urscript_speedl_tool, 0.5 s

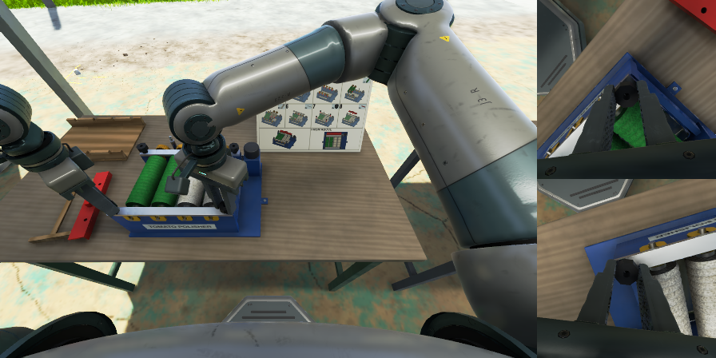R -105 422 245, 0 100 0, -91 0 42, 27. L -390 423 243, 0 100 0, -78 0 63, 27. Base. Head 0 52. Camera 566, 0 79 61, 100 0 0

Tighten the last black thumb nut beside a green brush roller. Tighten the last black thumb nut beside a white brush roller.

speedl(in_tool([-0.001, -0.001, -0.016, 0.00, 0.00, 0.00]), a=5) # right
rq_move(176) # right
speedl(in_tool([0.000, 0.000, 0.000, 0.00, 0.00, -1.18]), a=5) # left
rq_move(172) # left
set_base([0.000, 0.000, 0.000])
set_head([0.00, 0.00])
